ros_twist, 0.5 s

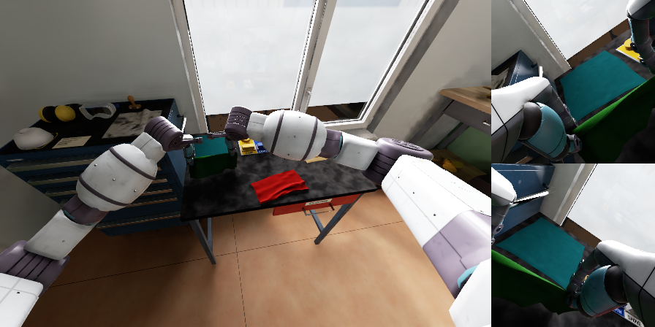R 774 -52 927, 0 0 -100, 100 1 0, 0, tips 22 58 151, 30 76 153, 6 70 154. L 774 137 912, 0 0 -100, -100 1 0, 0, tips 20 -46 154, 28 -64 155, 6 -64 154. Base. Head -10 45. Camera 204 -14 1427, 70 -12 -71, -17 -99 0

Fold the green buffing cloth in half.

right_twist: {linear: {x: -0.076, y: 0.000, z: -0.029}, angular: {x: 0.00, y: 0.00, z: 0.00}}
right_gripper: {position: 0.000}
right_thumb: {thumb_x: 0.000, thumb_y: 0.000, thumb_z: 0.000}
right_index: {index_x: 0.000, index_y: 0.000, index_z: 0.000}
right_middle: {middle_x: 0.000, middle_y: 0.000, middle_z: 0.000}
left_twist: {linear: {x: -0.073, y: 0.000, z: -0.027}, angular: {x: 0.00, y: 0.00, z: 0.00}}
left_gripper: {position: 0.000}
left_thumb: {thumb_x: 0.000, thumb_y: 0.000, thumb_z: 0.000}
left_index: {index_x: 0.000, index_y: 0.000, index_z: 0.000}
left_middle: {middle_x: 0.000, middle_y: 0.000, middle_z: 0.000}
cmd_vel: {linear: {x: 0.000, y: 0.000}, angular: {z: 0.000}}
head: {pan: 0.00, tilt: 0.00}
